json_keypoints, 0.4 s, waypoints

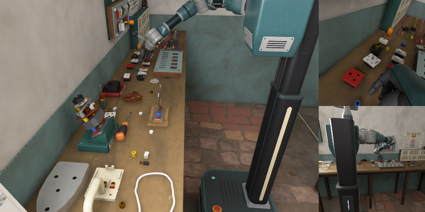R 608 -408 864, 37 6 -93, 16 -99 0, 14, tips 15 26 125, 15 68 126, 7 43 74, -10 40 66, -22 39 60. Base. Camera 352 962 1375, 8 -86 -51, -100 -10 0
{"arm": {"points": [562.9, -416.0, 975.4, 604.9, -391.3, 864.4, 610.4, -425.3, 864.3], "thumb": [15.2, 25.9, 124.5], "index": [15.2, 67.7, 125.8], "middle": [6.6, 43.1, 74.0], "ring": [-9.9, 40.3, 66.2], "little": [-21.6, 38.7, 59.8]}, "base": [0.0, 0.0, 0.000]}

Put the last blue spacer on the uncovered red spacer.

{"arm": {"points": [569.2, -418.8, 961.4, 611.4, -394.7, 850.4, 616.7, -428.7, 850.3], "thumb": [15.3, 25.7, 124.6], "index": [15.1, 67.7, 125.8], "middle": [6.6, 43.2, 73.8], "ring": [-9.9, 40.3, 65.2], "little": [-21.9, 39.8, 58.5]}}
